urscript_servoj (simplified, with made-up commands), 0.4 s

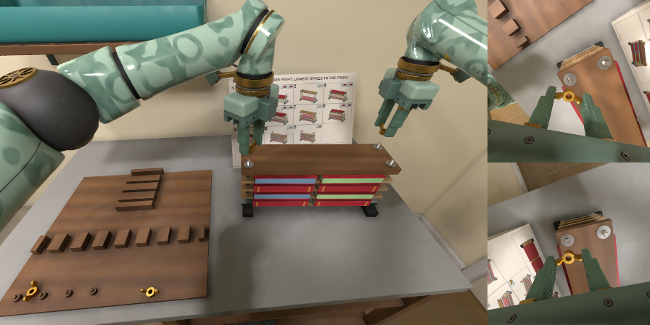R joints 102 40 -76 61 134 -134 -20, 598 -347 227, -1 0 -100, -100 0 1, 37. L joints 106 2 -82 66 -130 126 70, 527 -16 227, -1 1 -100, 77 -64 -2, 37. Torso joints 310. Base. Head 0 42. Camera 161 0 503, 74 0 -67, 0 -100 0
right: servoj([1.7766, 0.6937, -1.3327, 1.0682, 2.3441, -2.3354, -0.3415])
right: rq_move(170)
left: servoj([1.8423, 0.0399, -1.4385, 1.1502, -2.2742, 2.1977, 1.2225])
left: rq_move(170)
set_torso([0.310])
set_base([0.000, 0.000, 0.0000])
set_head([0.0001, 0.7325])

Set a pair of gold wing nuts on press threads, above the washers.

right: servoj([1.7139, 0.7161, -1.3084, 1.0917, 2.2727, -2.2743, -0.3901])
right: rq_move(255)
left: servoj([1.7897, 0.0611, -1.4454, 1.1745, -2.2895, 2.1531, 1.2457])
left: rq_move(255)
